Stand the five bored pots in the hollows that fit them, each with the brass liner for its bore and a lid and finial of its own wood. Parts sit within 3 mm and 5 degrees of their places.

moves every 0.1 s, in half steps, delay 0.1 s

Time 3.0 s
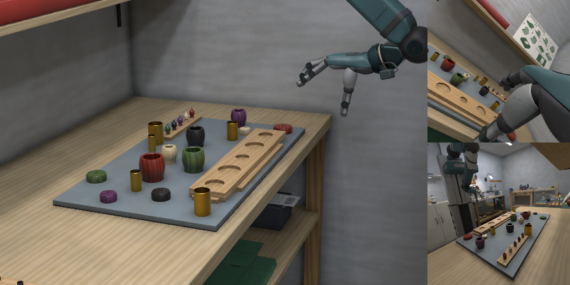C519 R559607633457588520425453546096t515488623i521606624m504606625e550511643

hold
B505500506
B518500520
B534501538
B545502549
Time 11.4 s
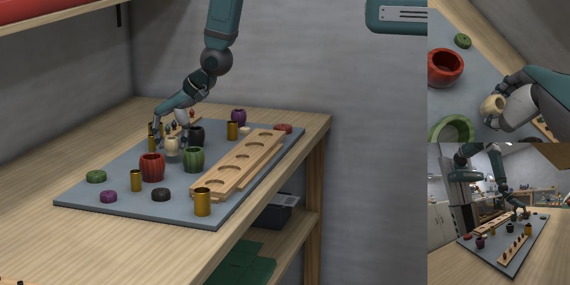C519 R474636655500600500406500535033t515522624i524570626m506570625e526497639

R566450489500504500500t501512498m500495499
R583474486
R596498485499506499500
R600512486499506499500
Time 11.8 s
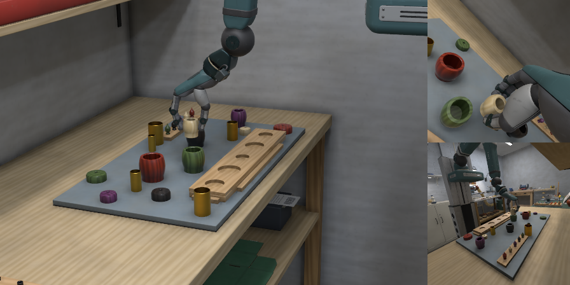C519 R489627652499600501407499537033t515522624i524569625m506570625e529487640

R600524486499506499500
R596530487500506500500
R576528491500506500500
R552520492
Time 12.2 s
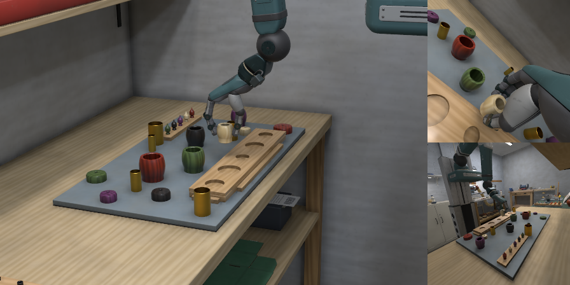C519 R506631649500600500409499541033t515522624i524569625m506570625e529491643

R530510495
R517506497
R507502501
hold
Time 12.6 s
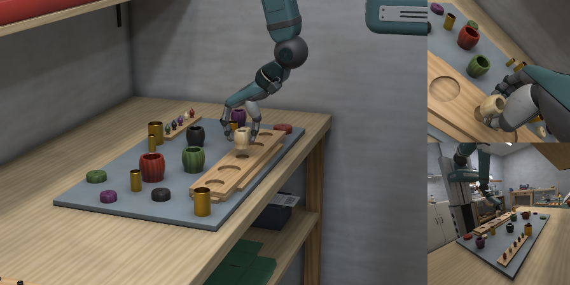C519 R514634648500600501409499542033t515522624i524569625m506570625e529495645

hold
hold
R500512500500500500500
R500522500
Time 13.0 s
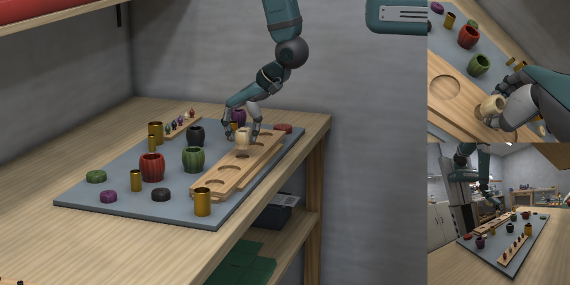C519 R514635648500600501409500542033t515522624i524569625m506570625e529495646

R500524500
R500520500
R500518500
R500516500
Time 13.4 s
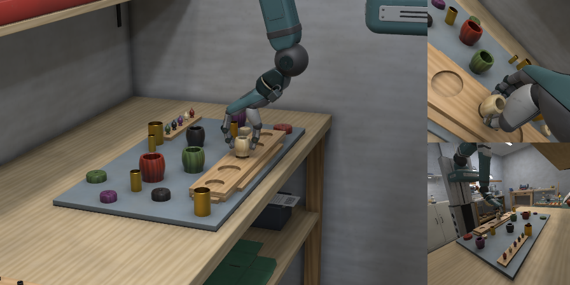C519 R514639648500600501409500542033t515522624i524569625m506570625e528499646

hold
R500504500
hold
hold
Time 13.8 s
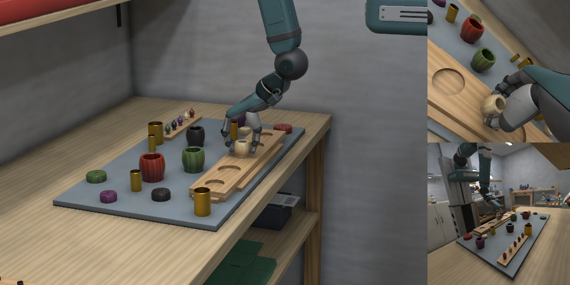C519 R514641648500600501409500542033t515522624i524569625m506570625e528501646

R501502501t501509498i499495499m500496498
R501506501t500503500i500498500m500499500
Rt500499500i500501500m500501500
R500502500t500497500i500503500m500503500
Rt500495500i500505500m500505500
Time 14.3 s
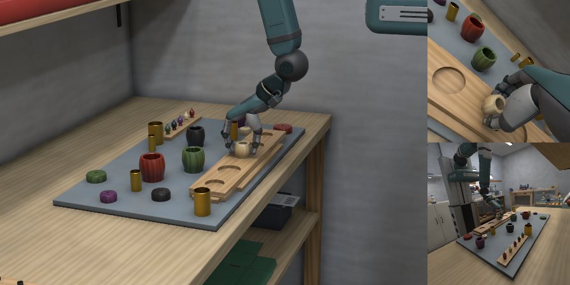C519 R514642649500600501409500542036t515520625i524571626m506571625e528502646

Rt500493500i500509500m500508500
Rt500496500i500506500m500505500
Rt500499500
R500496500
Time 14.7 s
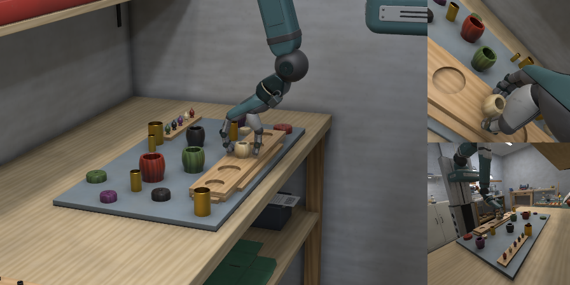C519 R514642648500600501409500542049t515514625i524579626m506578625e528502646

R500476500
R497454503500502500500t500495500i500505500m500505500
R483450523500504500500t500493500i500507500m500507500
R465460544499508499500
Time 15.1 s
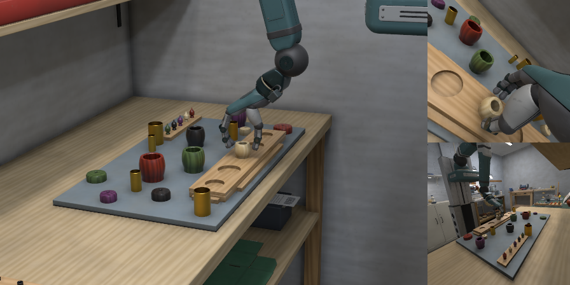C519 R514637649500600501410499543051t515514625i524580626m506579625e529498646

R446474567499510499500
R437484581500510500500
R432496587500510500500
R433506589500510500500
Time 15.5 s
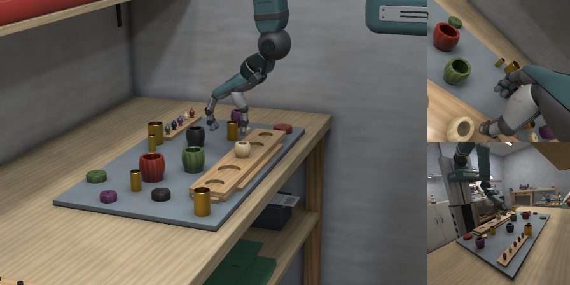C519 R505631661500600500412500548062t515508625i524585626m506585625e532490649

R435512587500510500500
R437514584501508501500
R449514567501506501500
R465512547
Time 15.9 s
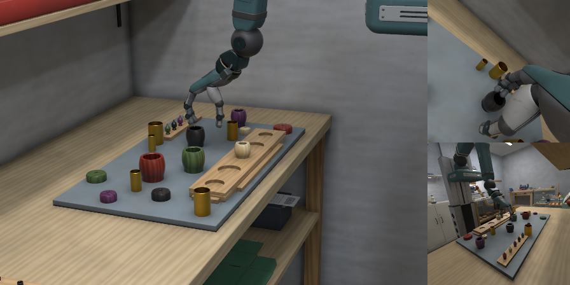C519 R491633678500600500416501554062t515508625i524585626m506585625e534495655

R482508527500502500500
R492502514
R497502506
hold
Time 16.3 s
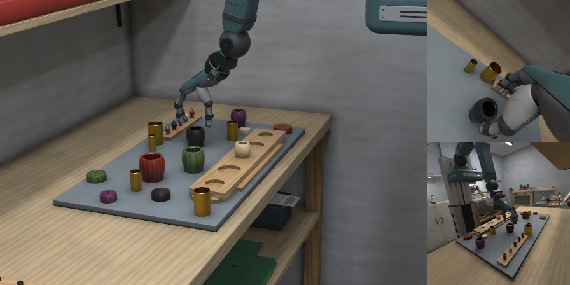C519 R486635685501600500417501556062t515508625i524585626m506585625e534498657

hold
hold
R501516499
R500532497t500503500i500497500m500498500
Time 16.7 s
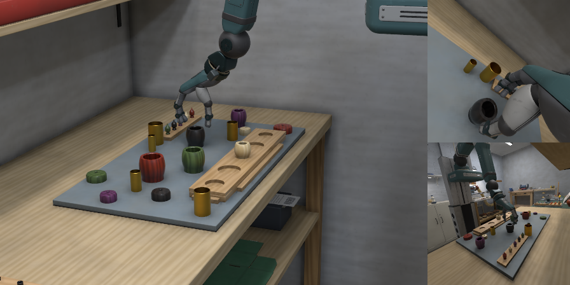C519 R486635685500600500417500556062t515508625i524585626m506585625e534499657

R499538499t500504500i500499500
R500532500t500502500i500498500
R500524500t500504500m500498500
R500518500t500504500i500496500m500495500
